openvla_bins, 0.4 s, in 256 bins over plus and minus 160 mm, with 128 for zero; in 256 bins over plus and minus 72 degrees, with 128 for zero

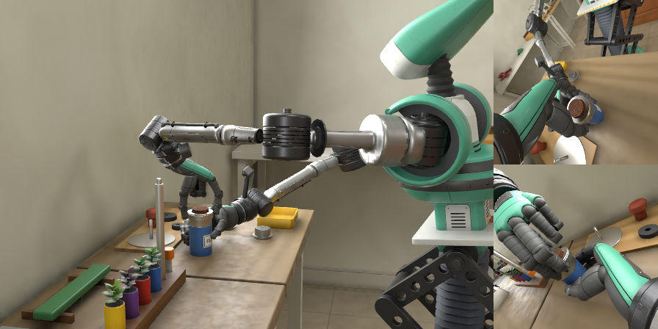R -111 166 1514, -21 43 -88, -98 -4 21, 47, tips 15 15 124, 21 76 126, 4 77 125, -12 77 122, -27 73 109. L -111 111 1500, -1 98 21, -82 12 -56, 67, tips 15 -6 124, 24 -88 125, 6 -88 126, -10 -41 66, -21 -39 59. Base. Camera 1364, 0 -98 -19

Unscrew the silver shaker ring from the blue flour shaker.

128 128 128 128 128 128 86 128 128 128 128 128 128 128 128 128 128 128 128 128 128 128 129 129 128 129 179 138 178 128 128 128 128 128 128 128 128 128 128 128 128 128 128 128 128 128 128
